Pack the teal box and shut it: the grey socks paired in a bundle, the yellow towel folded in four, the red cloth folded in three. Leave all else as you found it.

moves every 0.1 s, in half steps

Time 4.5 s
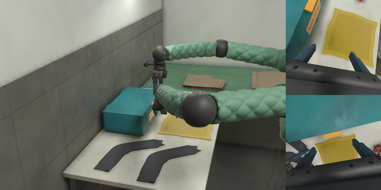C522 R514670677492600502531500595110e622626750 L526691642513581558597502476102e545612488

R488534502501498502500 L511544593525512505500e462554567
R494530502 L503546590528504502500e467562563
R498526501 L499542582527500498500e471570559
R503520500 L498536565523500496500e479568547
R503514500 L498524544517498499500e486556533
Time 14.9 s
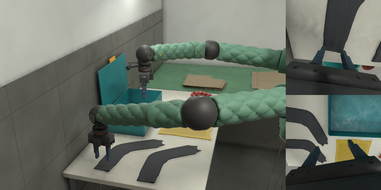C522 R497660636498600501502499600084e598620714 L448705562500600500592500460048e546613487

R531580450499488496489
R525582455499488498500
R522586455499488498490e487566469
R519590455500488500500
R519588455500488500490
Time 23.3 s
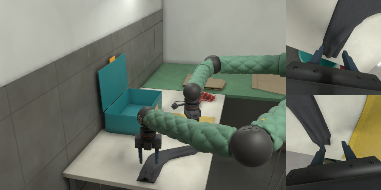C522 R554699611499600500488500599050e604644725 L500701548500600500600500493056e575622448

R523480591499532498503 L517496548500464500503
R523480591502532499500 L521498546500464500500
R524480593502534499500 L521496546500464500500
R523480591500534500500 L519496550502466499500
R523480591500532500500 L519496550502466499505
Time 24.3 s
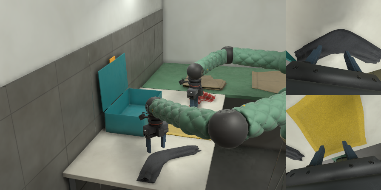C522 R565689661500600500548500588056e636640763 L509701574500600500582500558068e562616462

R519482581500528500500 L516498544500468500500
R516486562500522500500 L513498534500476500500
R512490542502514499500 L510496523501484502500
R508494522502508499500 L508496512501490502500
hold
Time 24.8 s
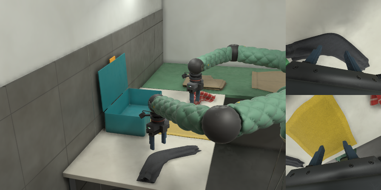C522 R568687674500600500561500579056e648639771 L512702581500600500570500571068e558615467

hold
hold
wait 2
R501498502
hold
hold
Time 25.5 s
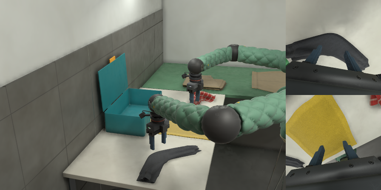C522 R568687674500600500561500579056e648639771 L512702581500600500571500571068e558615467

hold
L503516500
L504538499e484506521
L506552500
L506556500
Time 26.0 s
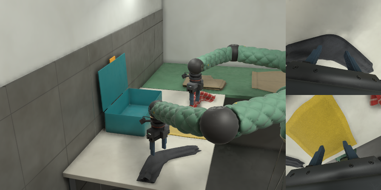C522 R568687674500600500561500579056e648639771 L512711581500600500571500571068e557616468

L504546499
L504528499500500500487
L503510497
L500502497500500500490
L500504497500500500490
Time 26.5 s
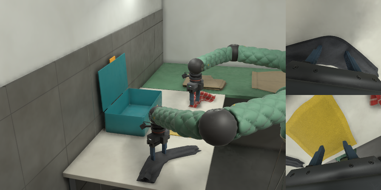C522 R568687674500600500561500579056e648639771 L512716581500600501571500571068e556619469

L499504496500500500490
hold
L499502496500500500490
L499502496500500500490
L500504497500500500490
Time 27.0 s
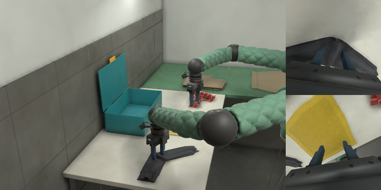C522 R568687674500600500561500579056e648639771 L511716580500600501571500571040e556619469

L500504497500500500490
L500502497499500498490
L499502496499500498490
L500504497500500500490
L502504499500500500490
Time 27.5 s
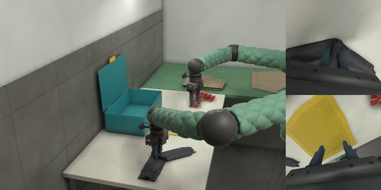C522 R568687674500600500561500579056e648639771 L510716579500600500571500571020e556619468

L504502499500500500490
L504502499500500500490
L504504499500500500494
L503504500500500500495
hold
hold
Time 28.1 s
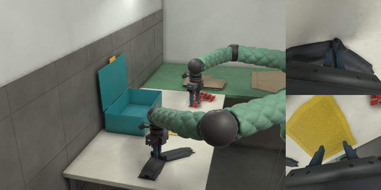C522 R568687674500600500561500579056e648639771 L510716579500600501571500571007e556619468

L506482500500498500500e493490511
L507456502500494500500
L507426505498490501500
L509408508498486501500
L513402515500484500500e500470506
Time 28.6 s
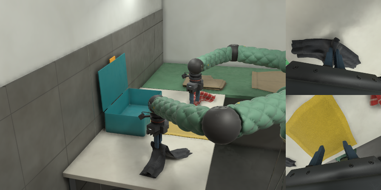C522 R568687674500600500561500579056e648639771 L512700580500600500564500577007e558615466

L518404527500482500500e492466518
L522408541500478500500e483466530
L528418555499476498500e475462542
L534430561499476498500
L537432568500474500500
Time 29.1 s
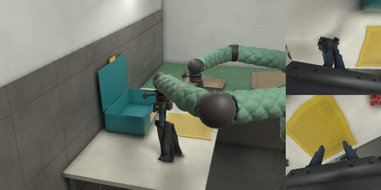C522 R568687674500600500561500579056e648639771 L518678594500600500546500589007e555605473

L536438567500474500500
L532440562500476500500e473462557
L526452549500482500500e479466549
L520466536500488500500
L513484518500494500500
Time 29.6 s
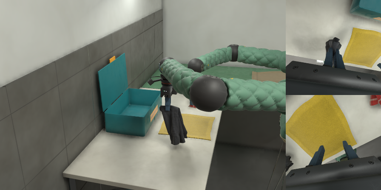C522 R568687674500600500561500579056e648639771 L525666607500600500530500595007e551596484

hold
hold
hold
hold
hold
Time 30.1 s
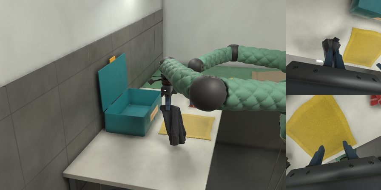C522 R568687674500600500561500579056e648639771 L525666608500600500530500595007e550596484

hold
L498514491509498498500
L496536480517498496500
L492550462523500493500
L488558452525500492500
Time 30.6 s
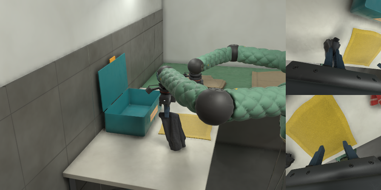C522 R568687674500600500561500579056e647639771 L523675602504599513529486595007e554604475

L486556446525500492500e535556436
L484552445525500492500e540546437
L483550443523500493500
L482550442523500493500
L482548442523500493500
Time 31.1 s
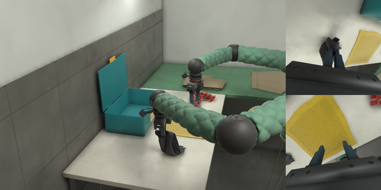C522 R568687674500600500561500579056e648639771 L518690586511593536527463589007e567618456

L482548439523500493500
L482542442520500496500
L483540443519500494500
L483536446519500494500
L482536445519498494500
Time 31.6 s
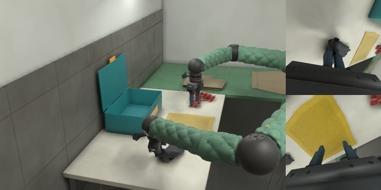C522 R568687674500600500561500579056e648639771 L512703569516583553525445580007e579628444

L482536445519500494500
L484534448517500496500
L485530452515500495500
L490520464512500495506
L495510478
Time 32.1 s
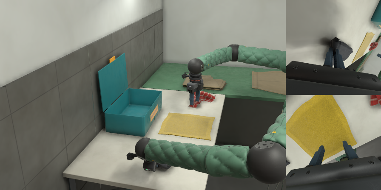C522 R568687674500600500561500579056e648639771 L508711557520574564522433571007e586631439

L499500490503500500520
L502492496
L503492497498500501513
L502492499
L500494497
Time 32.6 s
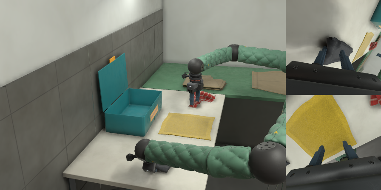C522 R568687674500600500561500579056e648639771 L508711555519574564522433571040e587632439

hold
hold
hold
L498478488496500501500
L497458479488500505504
L503450485480502507500
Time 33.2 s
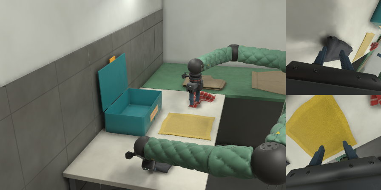C522 R568687674500600500561500579056e648639771 L507707553518577561523436574040e589631437

L509452498472504511513
L517464520470508515500
L525478539470510515508
Re493506495 L530486548469510513500e452478536
L532486549468510514508e445474544
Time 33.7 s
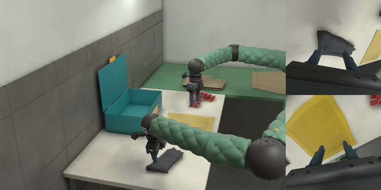C522 R568687674500600500561500579056e648639771 L511699559511592537535462586061e584628441

L532486546468510514500e444472545
L531488545469510513507
L531486545469510510500
L529488543471510509504
L523490533480508507500
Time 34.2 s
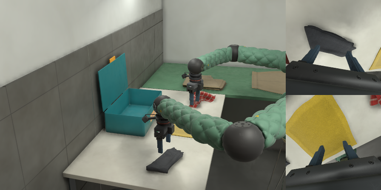C522 R568687674500600500561500579056e648640771 L519696571502600507546493589080e569621453

L517492523485506505500
L510494512491504502500
hold
L503496500
hold
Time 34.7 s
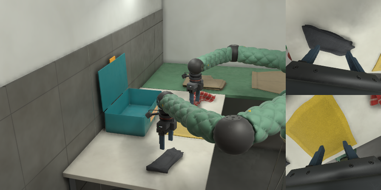C522 R568687674500600500561500579056e648639771 L521696574500600500549500587080e565619458

L503500500
L503522495500506500500
L504546486500510500500e495506504
L503566482500512500500
L504574483500512500500
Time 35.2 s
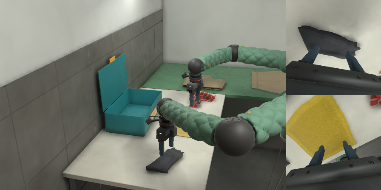C522 R568687674500600500561500579056e648639771 L521705572500600500554500584080e566621457

L504564489
L503536497501502502487
L503514500
L502502499500500500490
L500502497500500500490
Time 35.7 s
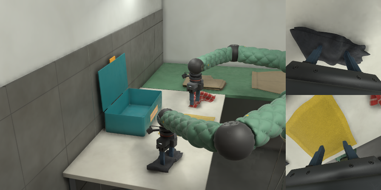C522 R568687674500600500561500579056e648639771 L521715570500600501557500582067e566624457

L500502497500500500490
L499502496500500500490
L499502496498500501490
L499502496498500501490
hold
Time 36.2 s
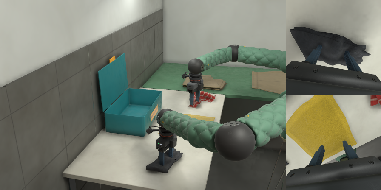C522 R568687674500600500561500579056e648639771 L521715570500600500557500582064e566624457

L500502497500498500490
L502502496500498500490
L500502494500500500490
L500502497499500498490
L500502497499500498490
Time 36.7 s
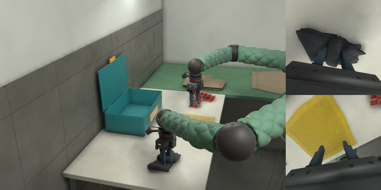C522 R568687674500600500561500579056e648639771 L520715569500600500557500582041e566624456

L500502497500500500490
L502502496500500500490
L503502497498500501490
L503502500498500501490
L503502500500500500490
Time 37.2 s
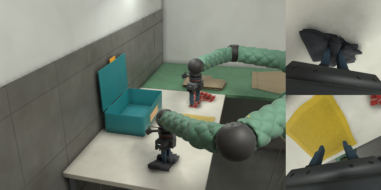C522 R568687674500600500561500579056e648639771 L520715569500600500557500582019e566624456

L502502499500500500491
L502502499500498500492
L502502499500498500493
L503498500500500500493
L503478500500500500494
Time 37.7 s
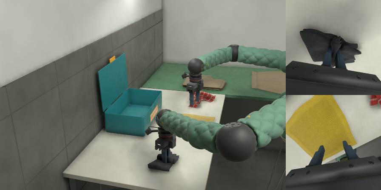C522 R568687674500600500561500579056e648639771 L520715568500600501557500582012e567625456

L503454500500500500494
L501424507e497480505
L498404520e487470516
L493404541e470466536
L487412559e456462553
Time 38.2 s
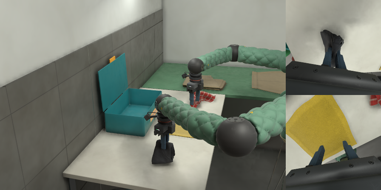C522 R568687674500600500561500579056e648639771 L518695573500600501557499582012e566619457

L483418567
L482420571
L483422570
L483420570e456458572
L482424571e457456576
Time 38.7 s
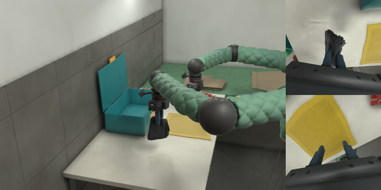C522 R568687674500600500561500579056e648640771 L513674591500600500557500582012e555608472

L476430576498498501500e455460583
L467444578498496504500e456464587
L460456582500494506500e457470592
L451470584500492506500e457476600
L445484584500490506500e458484604
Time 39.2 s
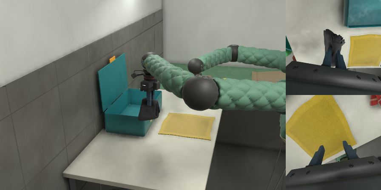C522 R568687674500600500561500579056e648639771 L502661614498600499553502585012e545598494

L442494583498488507500e461490605
L440498583499488508500e465492606
L441498582499488508500
L440498580499486508500
L438500582499488508500e476504610
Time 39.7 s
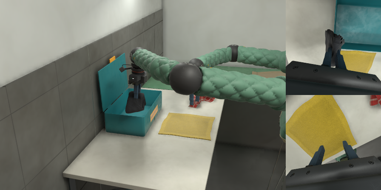C522 R568687674500600500561500579056e648639771 L485660637492600497543506590012e537595520

L438500582499488508500e479502618
L440500580498488510500
L440502580499488511500
L443516572499488511500
L450534561498490510500e492532607
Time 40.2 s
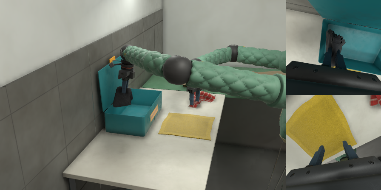C522 R568687674500600500561500579056e647639771 L468663659485599494532510594012e533596548

L465556536497494508500e492536586
L479570513494496508500
L487578500494498508500
L490578498494500505500
L493580498494500505500e494550545
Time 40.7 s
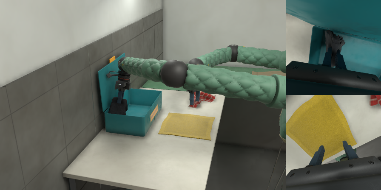C522 R568687674500600500561500579056e648639771 L461682664480597489528517594012e531605559

L493576501492498506500e498544549
L497558508485498507500e503536566
L504538517478498508500
L508526522475498508500
L510520521475498508500
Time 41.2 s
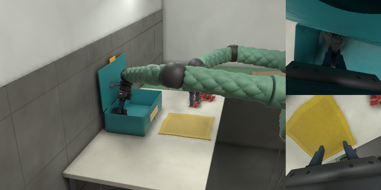C522 R568687674500600500561500579056e648639771 L460698667474593474526533591012e532610573

L508520519477498510500
L508520522477498510500
L508522525475496508500
L512524529475496508500
L513526534478498508500
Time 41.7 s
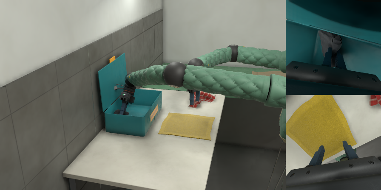C522 R568687674500600500561500579056e648639771 L462705674469583453520554582012e537616594

L513522534480500507500
L513522531482500507500e538556597
L513516528485498507510
L509506516491498505503
L504500505496500501517
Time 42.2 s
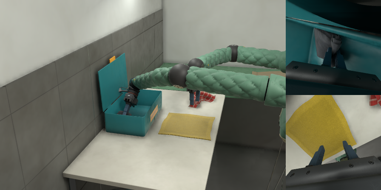C522 R568687674500600500561500579056e647639771 L465710683465573441516566573012e544624611

L502494499
L503494500500500500522
L503492500
L503494500
hold
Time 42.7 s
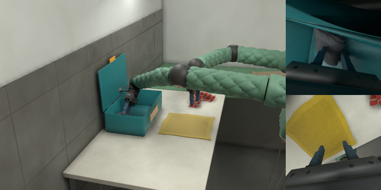C522 R568687674500600500561500579056e648639771 L465709684465573441516567572044e544624612

L502496499
hold
hold
hold
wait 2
R502500499501504502500 L507478505507500496500
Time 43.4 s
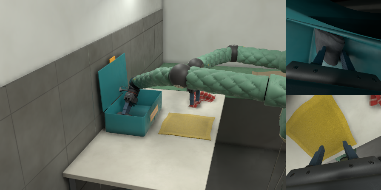C522 R568687674500600500561500579056e647639771 L465709684465573441516567572044e544624613

R501502502501508502500 L515456514515500493500
R500502503500512500500 L522432513520502486500
R500504503500516500500 L528422505523506481500e487466469
R500506506500520500500 L528418489523510475500e481462450
R501508507500522500500 L529424475522514473500e478468437
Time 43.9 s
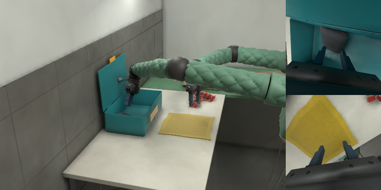C522 R568689676500600500571500571056e649640771 L471693686475586456528550582044e540611600

R498508507500522500500 L528428468520516475500e478476432
R498508507500522500500 L528428468520516475500e483480433
R499506508500522500500 L530434467520518475500
R501508510500522500500 L531442466519520476500
R499508508500522500500 L533458461517524480500
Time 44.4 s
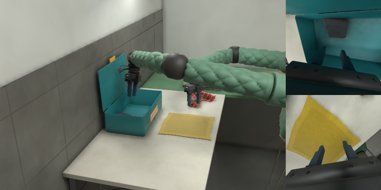C522 R567692679500600500584500554056e651642773 L479675678490597476551525582044e534601575

R499508508500522500500 L536474459514528483500
R499508508500522500500 L539490459510532487500e491508447
R499508508502522499500 L538500462508534491500
R501508510500522500500 L540502461509534492500
R501508510500522500500 L539504459509532492500
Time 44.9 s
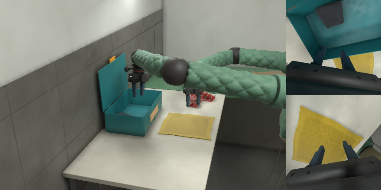C522 R567695682500600500594500535056e653644773 L489672668496599489576511564044e532601554

R499506508501524502500 L539504459509534492500
R499506508501524502500 L540504461508534494500
R501508510500522500500 L543508461509534495500e498520452
R501508510500520500500 L547510463509534495500e499518456
R501508510500522500500 L556518460506534495500e501520455
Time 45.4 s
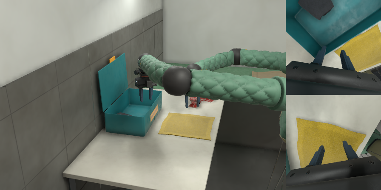C522 R566697684500600500599500514056e654646774 L500675657499600498593502537044e532604536

R501508510500522500500 L567528461503534497504
R501508510500522500500 L577538463502534499500
R501508510500522500500 L581542465502532499506
R499508511500522500500 L584546465502532499500e501528473
R499508511500522500500 L586548466500532500503e502522477
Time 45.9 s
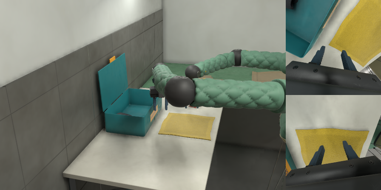C522 R566700687500600500600500493056e656648775 L520686647500600501600500506050e533610522

R501506510500522500500 L586548466499532498500e500526482
R501506510500522500500 L585548467499530498500e500526484
R499506508501520502500 L582546467500530500500
R501506507501516502500 L576544469500528500503
R501502504500512500500 L561534476499522498500
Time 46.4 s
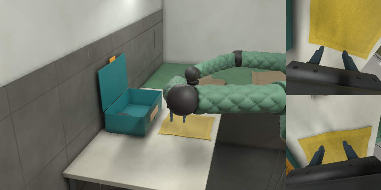C522 R565703690500600501596500474056e657650775 L542700638500600500597501477056e534615515

R501502504500508500500 L545524482499516498500
R501500502 L523510490500508500500
hold
hold
hold
hold
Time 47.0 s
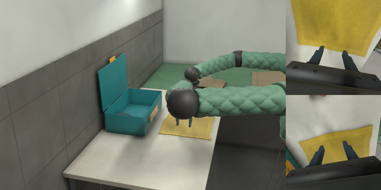C522 R565703690500600501595500470056e658650775 L548703635500600500595500470056e534617514

R503516500 L503516500e496508517
R503536500 L503536500
R503548500e499522496 L501548502
R501548502 L501548502
R503538500 L504538499
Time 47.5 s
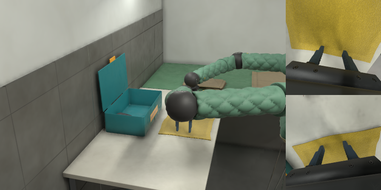C522 R565713690500600501595500470056e658654775 L548713636500600500595500470056e533621516

R503524500500500500484 L503522500500500500484
R500508500 L501508502
R500506500500500500490 L500504500500500500490
R498506501500500500490 L498504501500500500490
R497504503500500500490 L497504500500500500490
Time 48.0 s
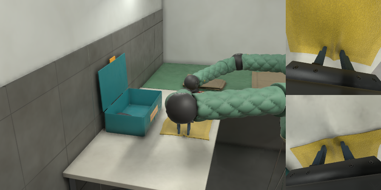C522 R565716690500600501595500470046e658656775 L548716636500600500595500470040e533623516

R497504503498500501490 L496504501500500500490
R497506503498500501490 L497504500500500500490
R498504501500500500490 L498504501500500500490
R498504501500502500490 L498504501500500500490
R498506501500502500490 L497504500500500500490
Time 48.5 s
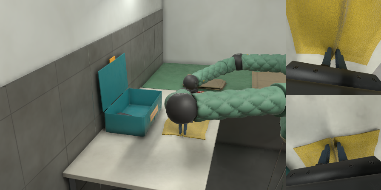C522 R564716691500600500595500470022e658656774 L547716636500600500595500469013e533623516

R498504501500500500490 L497504500500500500493
R500504500500500500490 L500504500498500501494
R501506502500500500493
R503504500500500500493
R503504500500500500493
